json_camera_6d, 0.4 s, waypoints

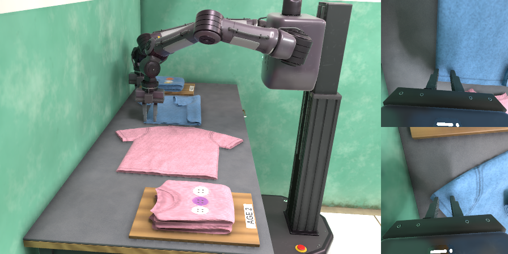R -231 -135 1750, -3 93 37, 100 4 -2, 28. L -164 -36 1504, -4 93 37, 100 5 -2, 28. Base. Camera 1317, 3 -93 -37
{"right": {"position": [-0.231, -0.135, 1.750], "rotation": [0.031, -0.365, 0.930, 0.999, 0.042, -0.017], "gripper": 0.028}, "left": {"position": [-0.164, -0.036, 1.504], "rotation": [0.034, -0.365, 0.930, 0.999, 0.045, -0.019], "gripper": 0.028}, "base": [0.000, 0.000, 0.000]}

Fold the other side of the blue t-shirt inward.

{"right": {"position": [-0.231, -0.130, 1.751], "rotation": [0.031, -0.364, 0.931, 0.999, 0.042, -0.017], "gripper": 0.028}, "left": {"position": [-0.164, -0.030, 1.506], "rotation": [0.033, -0.364, 0.931, 0.999, 0.046, -0.018], "gripper": 0.028}, "base": [0.000, 0.000, 0.000]}
